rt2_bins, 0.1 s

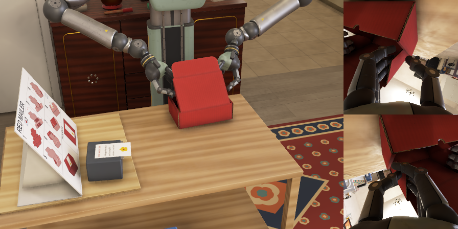R 538 -113 107, 70 48 -53, -39 88 27, 0, tips 0 -5 143, 23 -10 139, 0 9 147, -23 6 146. L 526 91 104, 74 -40 -54, 28 91 -29, 22, tips 0 20 145, 23 -19 146, 0 -20 146, -23 -20 146. Base. Camera 2075 -401 934, -85 15 -51, 19 98 -2

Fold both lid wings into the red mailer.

0 128 128 128 128 128 128 255 128 127 129 128 128 128 128 128 128 128 128 128 120 127 130 128 128 128 191 128 131 128 128 125 128 128 125 128 128 125 128 128 128 128
